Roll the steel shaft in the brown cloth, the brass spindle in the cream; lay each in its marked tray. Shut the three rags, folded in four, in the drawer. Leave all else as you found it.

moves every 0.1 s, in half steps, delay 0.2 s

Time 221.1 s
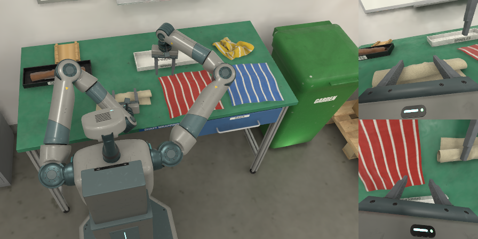C553 R495816561500600500400500502071e563770515 L444827538483525595598500517099e393759501

hold
hold
hold
L499494498e504488493
L499488498e506476487
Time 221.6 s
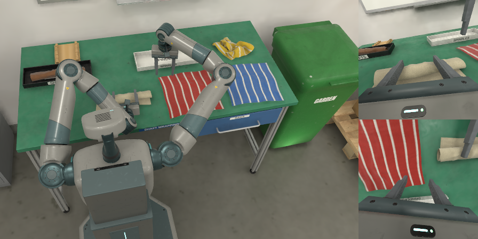C553 R495816561500600500400500502071e563770515 L444826536483525595598500517099e394759501

L499480498e506464479
L498474499e503460476
L496478507e499460475
L494482519e497462474
L490494541e496468478
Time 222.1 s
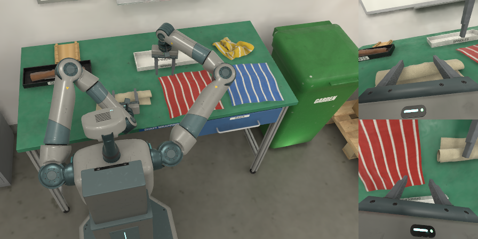C553 R495816561500600500400500502071e563770515 L444823536483524596598500517099e395753497

L487504559e488486490
L485512571e480504503
L485518571500500500500e478518512
L489520553
L492520533
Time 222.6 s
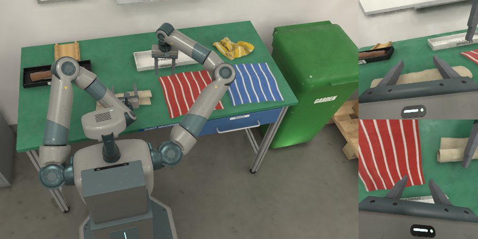C553 R495816561500600500400500502071e563770515 L442824546483524595598500518099e393749495

L497522512
L498522499
L499518496
L498514493
hold
